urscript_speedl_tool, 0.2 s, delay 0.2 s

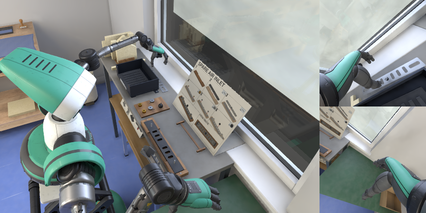R 83 648 332, 0 100 0, 92 0 39, 96, tips 15 -12 123, 21 106 124, 4 106 125, -13 107 122, -28 104 102. L -5 870 1388, 0 100 0, -92 0 -38, 71, tips 15 -4 125, 24 -90 126, 6 -90 125, -10 -40 66, -21 -39 60. Base. Camera 981, 0 67 75, 100 0 0

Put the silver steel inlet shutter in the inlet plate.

speedl(in_tool([0.000, 0.000, 0.000, 0.00, 0.00, 0.00]), a=5) # right
rq_move(0) # right
set_thumb([0.000, 0.000, 0.000]) # right
set_index([0.000, 0.000, 0.000]) # right
set_middle([0.000, 0.000, 0.000]) # right
set_ring([0.000, 0.000, 0.000]) # right
set_little([0.000, 0.000, 0.000]) # right
speedl(in_tool([-0.001, 0.001, 0.130, 0.00, 0.00, 0.00]), a=5) # left
rq_move(66) # left
set_thumb([0.000, 0.000, 0.000]) # left
set_index([0.000, 0.000, 0.000]) # left
set_middle([0.000, 0.000, 0.000]) # left
set_ring([0.000, 0.000, 0.000]) # left
set_little([0.000, 0.000, 0.000]) # left
set_base([0.000, 0.000, 0.00])
